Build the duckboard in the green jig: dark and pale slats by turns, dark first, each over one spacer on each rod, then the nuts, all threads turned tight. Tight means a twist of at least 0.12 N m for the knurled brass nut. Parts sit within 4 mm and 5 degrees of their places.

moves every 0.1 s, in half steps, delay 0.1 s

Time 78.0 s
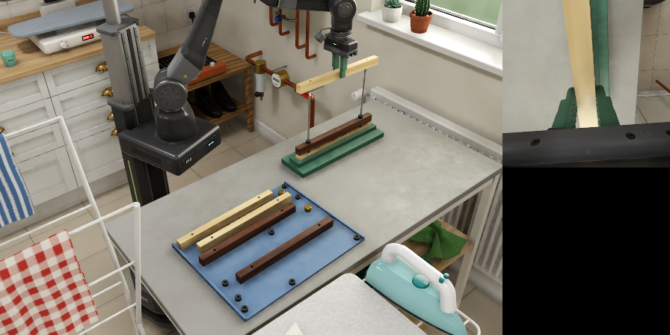C536 R562701662501600495439505579021e472618671

R498508500
R498508498
R496510499
R496512499
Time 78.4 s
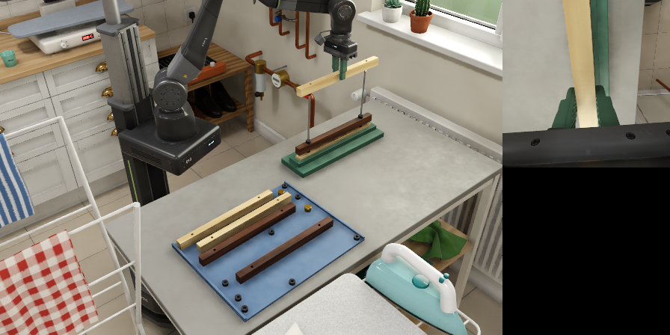C536 R562703662502600495439505579021e473618671

R498498498500500500500
R498498498500500502500
hold
R496498501
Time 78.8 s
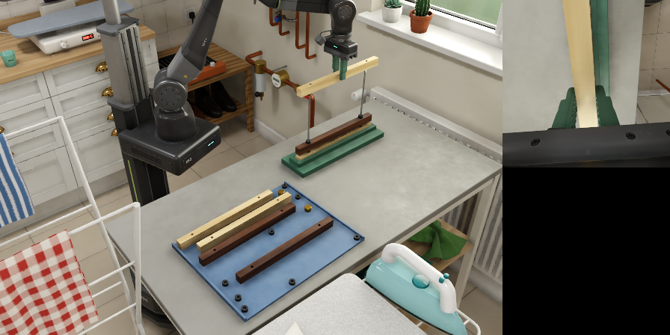C536 R562703662501600495439504579021e473619670

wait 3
R496494499
R496490499
R496488501498500502500
hold
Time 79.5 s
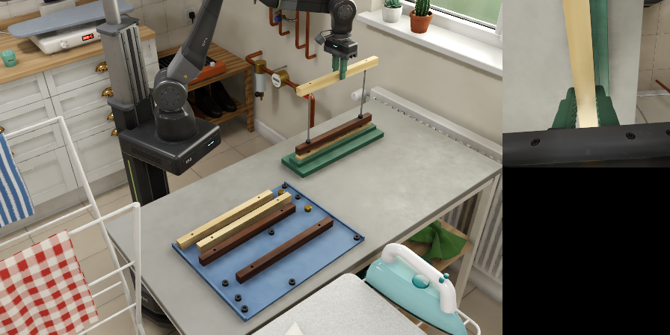C536 R562703662501600495439504579021e473618671

R496498501498500502500
R496504501
R498508500
R498510500
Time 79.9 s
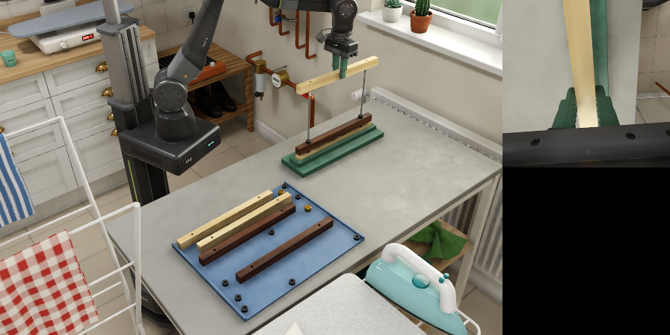C536 R562702662499600494439504579021e473619671

R496510499
R496512501
R498498498500500500500
R498498498
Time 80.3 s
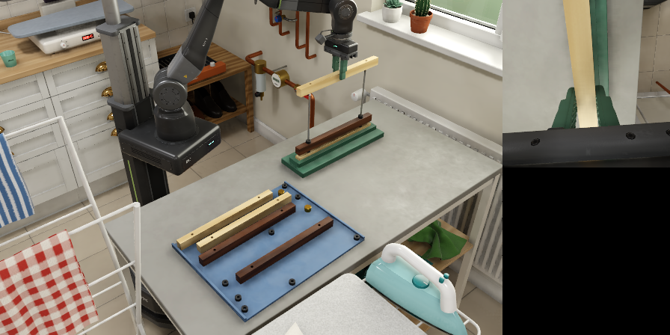C536 R562703662500600494439505579021e473619671

hold
hold
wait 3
R496494501498500500500
R496490501
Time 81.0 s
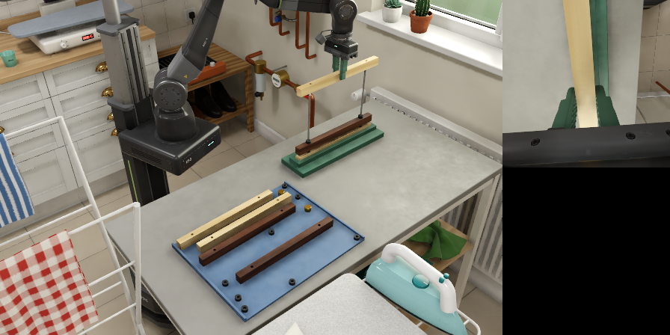C536 R562703662500600494439504579021e473619671

R496488499504500501500
R495492495515500503500
R497498494517500505500
R497504496
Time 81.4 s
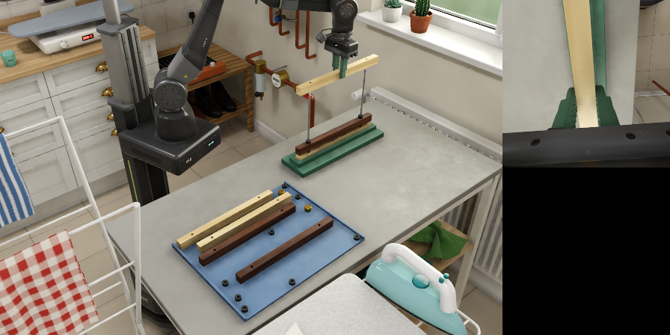C536 R562702662498600498439500579021e474619670

R496508499502500502500
R496508501
R498510498
R498512498
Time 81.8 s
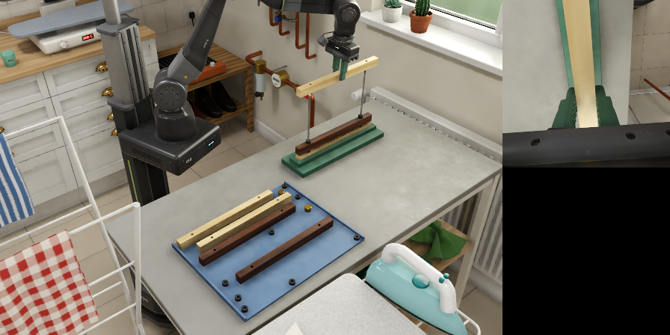C536 R562703662496600502439496579021e475620669

R498498498500500500500
hold
hold
hold
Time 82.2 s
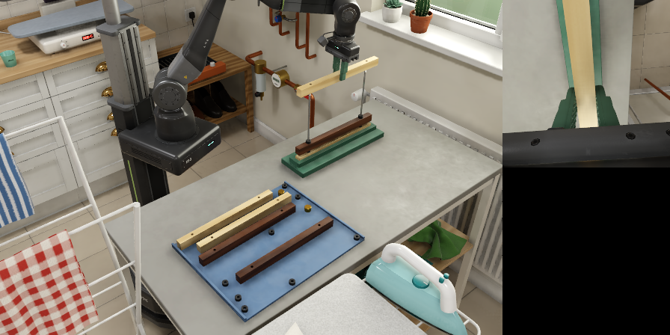C536 R562703661496600502439496579021e475620669

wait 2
R496498499502500500500
R496494499
R496488499
R498488498502502498500
R498492498503502495500
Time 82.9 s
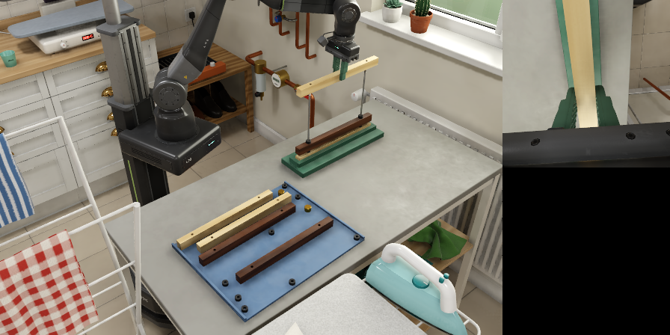C536 R562703661496600503439495579021e475620669

R497500496
R496504499
R498508500500500498500
R498510498
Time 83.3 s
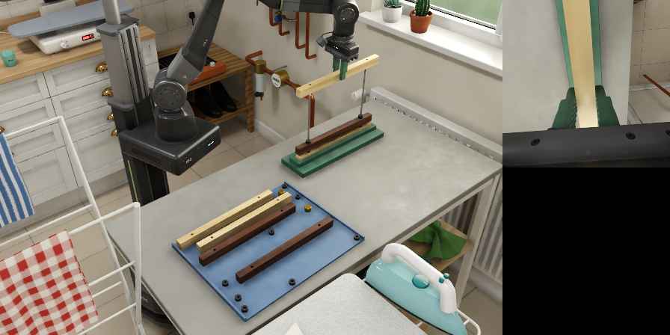C536 R562703661498600504439495579021e474619668

R496508499
R496508499
R498508498
R498508498
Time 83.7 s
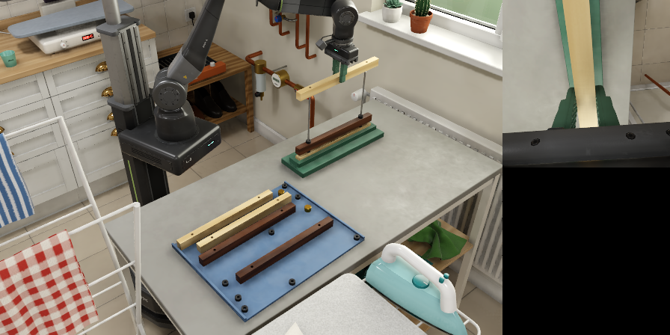C536 R562705661499600504439496579021e474619668

R496508499
R496508499
R496508499
R496506501
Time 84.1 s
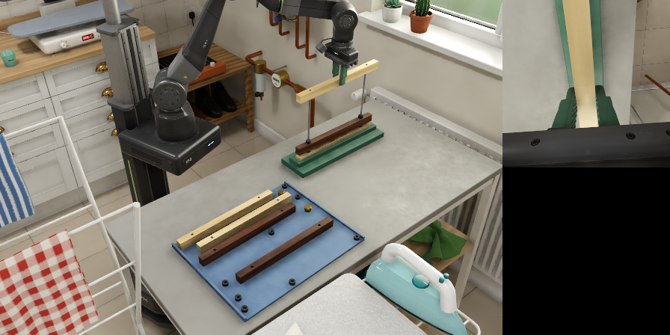C536 R562708661499600504439496579021e475620668

R496502501
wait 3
R498498498
R495498497
R495496495
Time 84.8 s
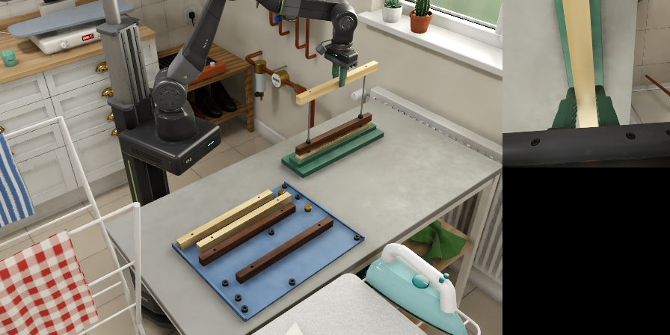C536 R562709661499600504439496579021e475620668

R495496497
hold
hold
R496508501498500500500
R496522503494500501500
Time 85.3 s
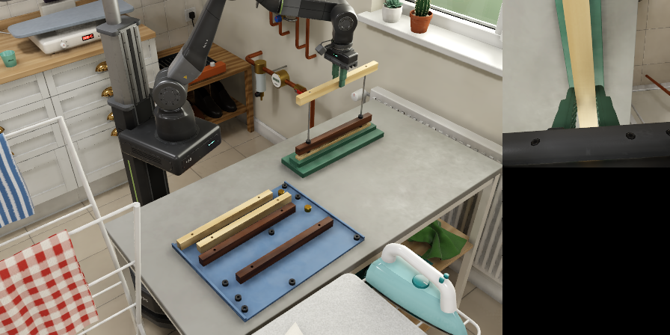C536 R562709661499600504439496579021e475620668

R496548503494500499500
R496568503494500499500
R498584500
R498592500498500498500
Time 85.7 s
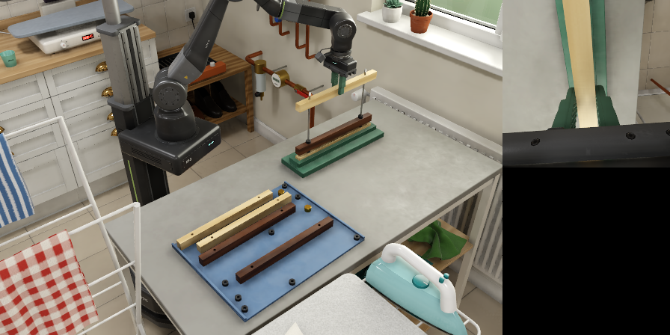C536 R562721661499600500439500579021e480623670

R496596499
R496592499
R498580498
R498564500
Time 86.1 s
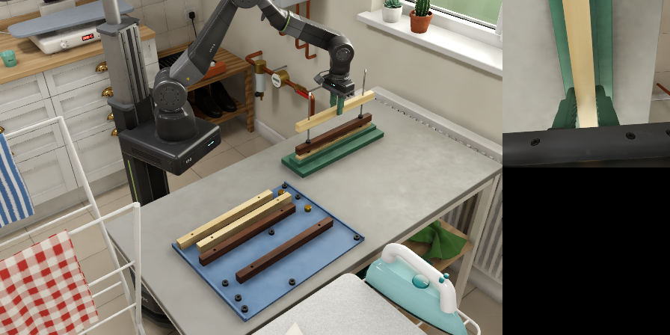C536 R562740661499600499439500579021e486628671

R496542501
R496524501500500500510
R498510498
R498504498
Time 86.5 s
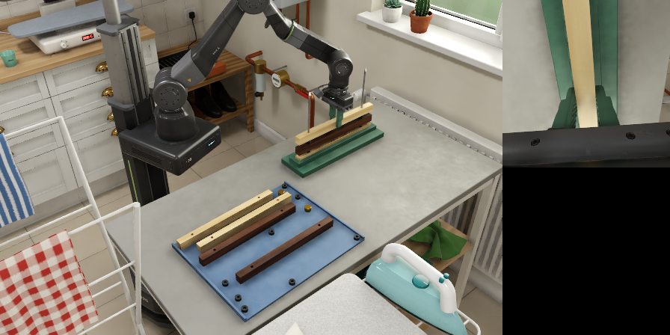C536 R562750661499600499439500579021e491633671

hold
R498498500
hold
hold
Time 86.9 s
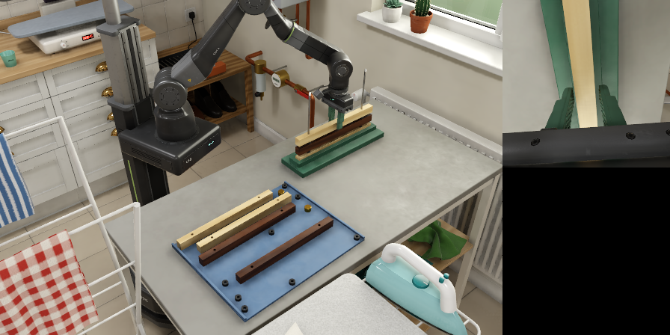C536 R562751661499600499439500579031e492633671

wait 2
R498484498
R496466499
R495442493
R494428487500498500500
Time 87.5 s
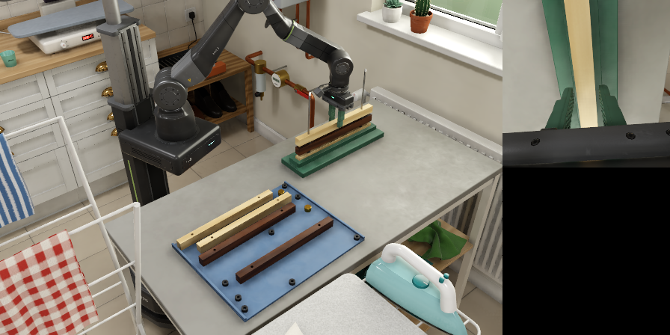C536 R562748661499600499439500579031e490632671

R490438477498498502500
R487458464497498505496
R482478442497496505500
R476494423497494505500
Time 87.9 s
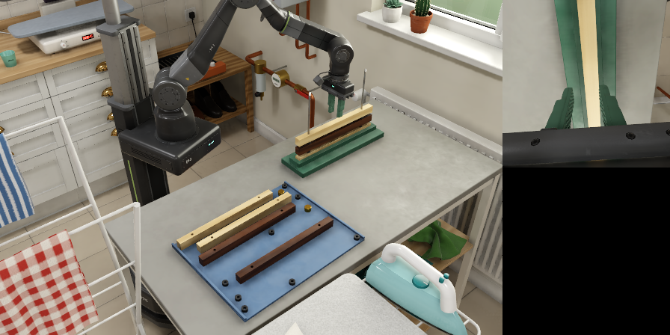C536 R560736656497600498438500579031e485627669

R469506404493492507500
R467510394492490510500
R464514393492490510500
R464516393489490508500
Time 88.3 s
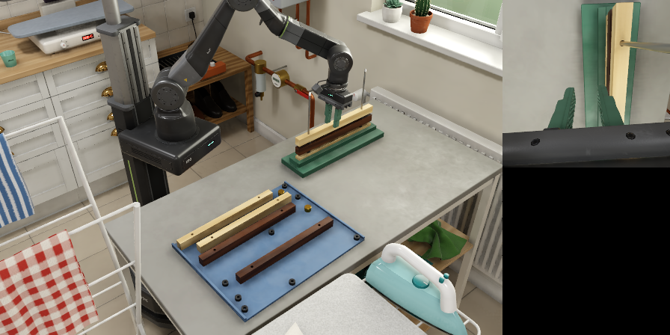C536 R554737634492599493433499574027e485627658

R466518390489490508500
R466518390488488510500
R466520390488488512500
R466520392488488510500
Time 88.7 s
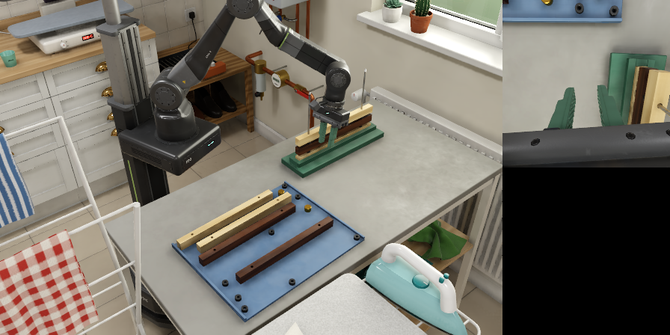C536 R548740613486598486428500569027e486629651

R466520392486488511500
R464520393486486511500
R468520392485486509500
R468520390485486509500
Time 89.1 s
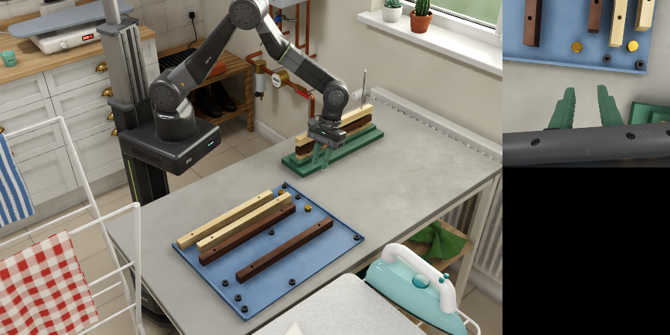C536 R540746587479594474421499561027e489635638

R468520392485488509500
R468520392483488509500
R468518392483486509500
R468520392485486507500
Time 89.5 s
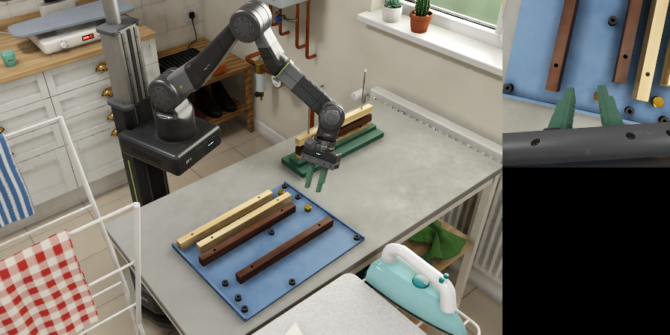C536 R534750566476590464416500554027e490639630

R470520392485488507500
R470520392485488507500
R470520392485488507500
R471518394487488504500
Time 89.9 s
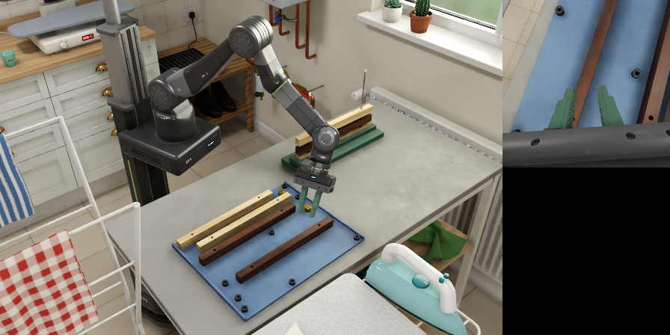C536 R527754542475584453411499546027e490647618

R473518393487490504500
R471520394487490504500
R471520395488490502500
R472518399490492502500
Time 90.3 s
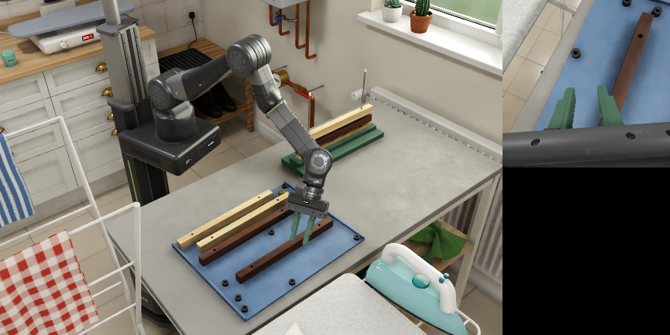C536 R521759519475579444408499540027e488655605

R476518413490494502500
R484520432492494501500
R491520461
R498520486
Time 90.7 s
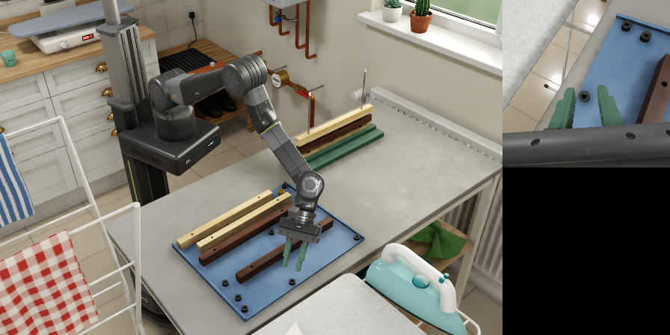C536 R515764500476575438406499535027e485665594

R500512498
hold
hold
hold
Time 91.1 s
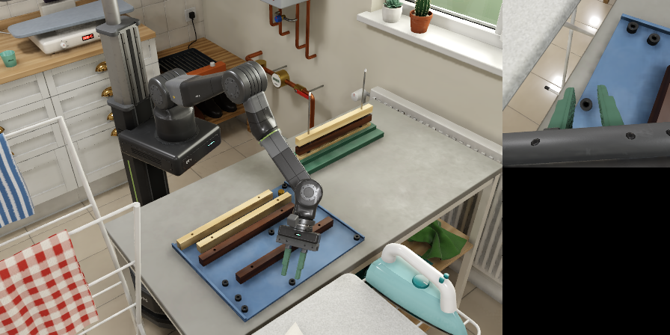C536 R515767498477574437406500534027e485668593

hold
R501496504
R503496506
hold
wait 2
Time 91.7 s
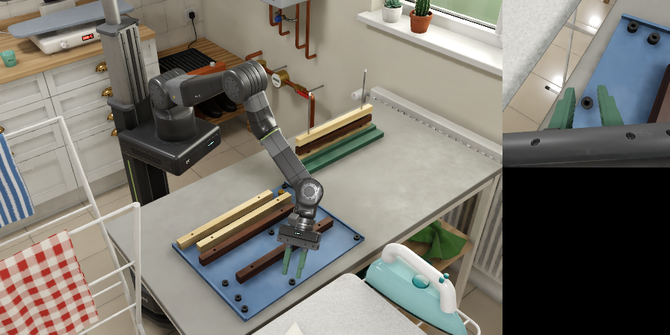C536 R516767498477574437406500534027e485668593

R498510502
R500522502
R500528502
R500526502500500500473
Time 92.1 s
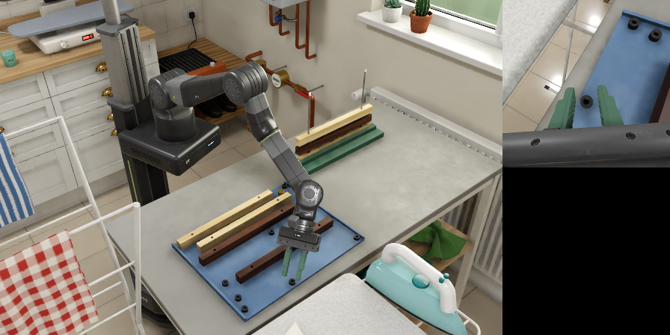C536 R516769498477574437406500534027e486669592

R498518502
R498508502
R498502502
hold
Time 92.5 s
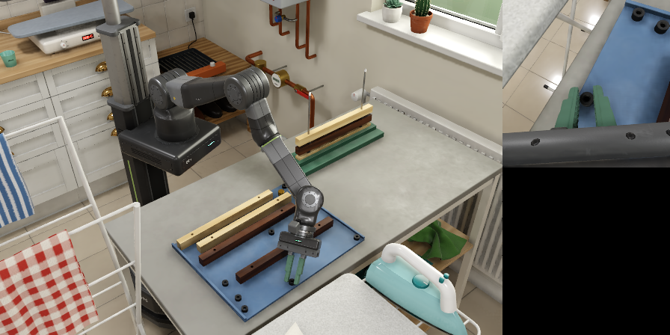C536 R516773498477574437406500534017e487672591

hold
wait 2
R500488502
R499470504
R501440514
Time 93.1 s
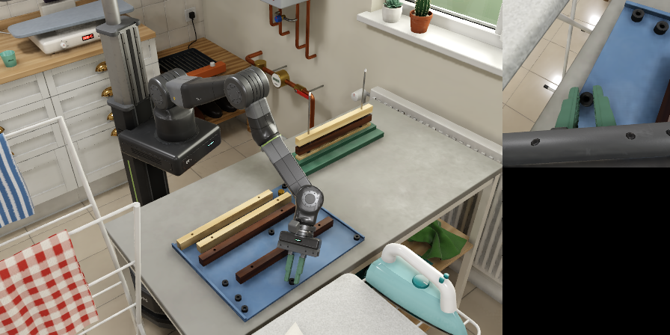C536 R516772498477575437406500534017e487672592

R503420530500498500500
R506418558500494500500
R509430582500490500500
R513438595500486500500
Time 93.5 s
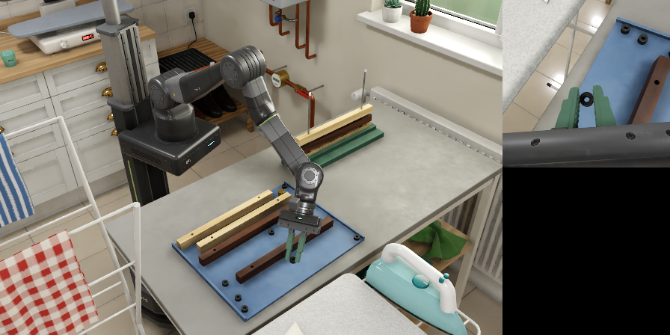C536 R517757507479575437405500531017e484659598

R514442599500486500500
R514444599500484500500
R514448599500484500500
R514448599500482500500
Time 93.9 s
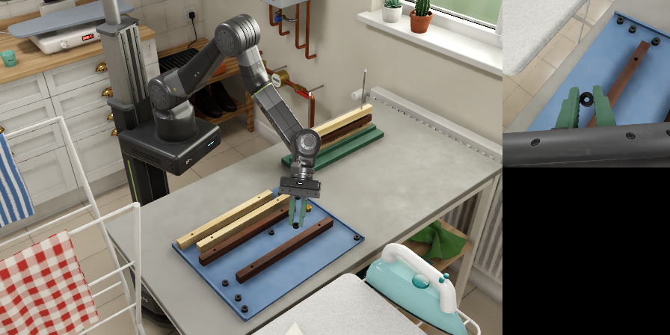C536 R520743531488574434402500519017e480638616

R514448601500480500500
R514448601502480500500
R514450601502480500500
R514452601500480500500
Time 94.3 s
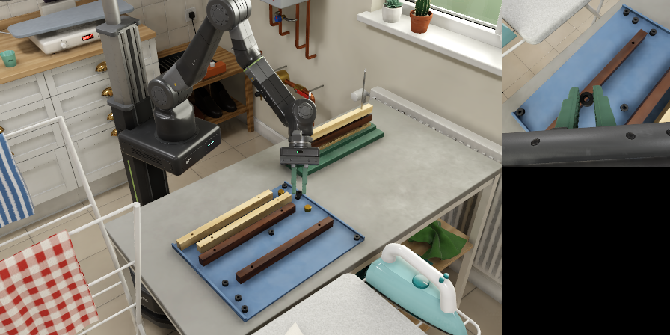C536 R523733550497574433400500506017e475628627

R514452603500478500500
R514454603502478500500
R514454603502478500500
R514456603500480500500
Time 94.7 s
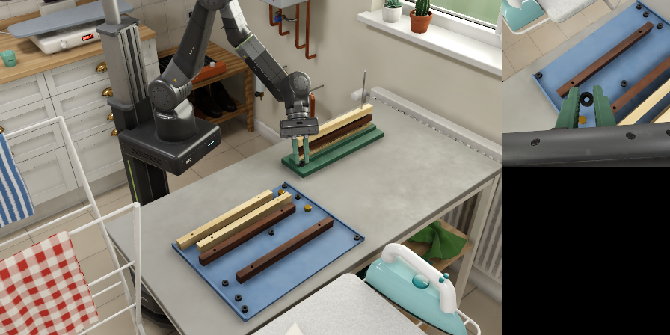C536 R527723572508574433401501489017e467618641

R515456605500480502500
R515458605500480502500
R515458605502480500500
R515458605502480500500
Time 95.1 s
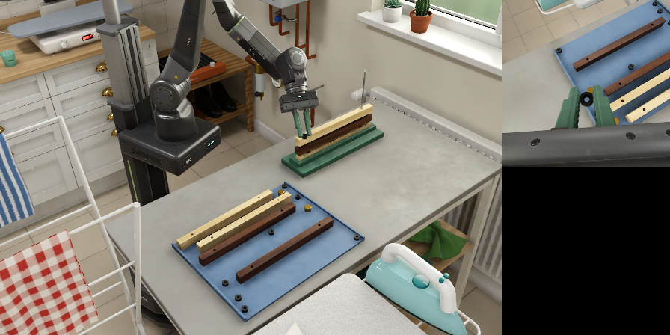C536 R530714594517574435403500474017e457611654

R515460605500482500500
R515462607500484500500
R515462607502484500500
R514464603502486500500
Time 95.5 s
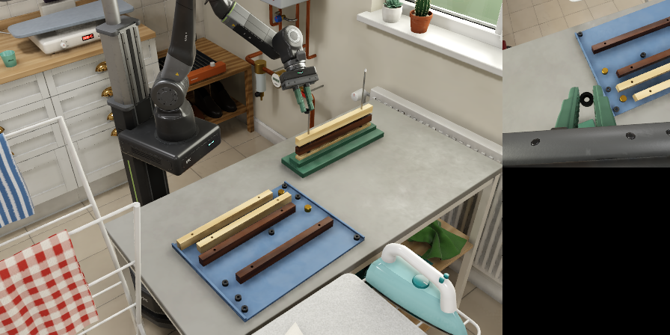C536 R533706617526574438408500462017e448607663

R513468597500488500500
R511476581500492500500
R507484562502494500500
R504498536
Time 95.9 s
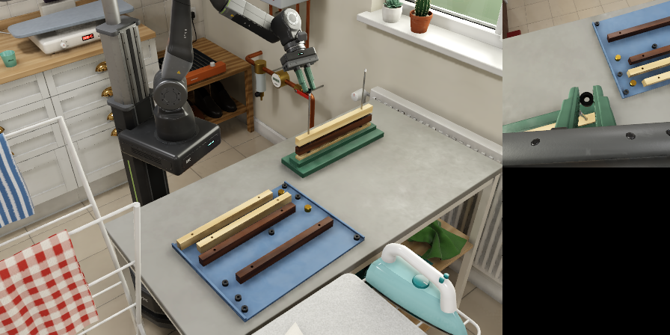C536 R536700637531574440411500455017e443606668

R503510516
R501510506
hold
hold
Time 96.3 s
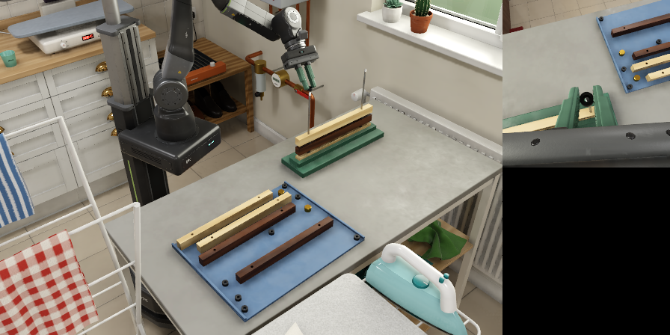C536 R537701640531574441411500454017e443606670

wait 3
R497500496
R497500494
hold
hold
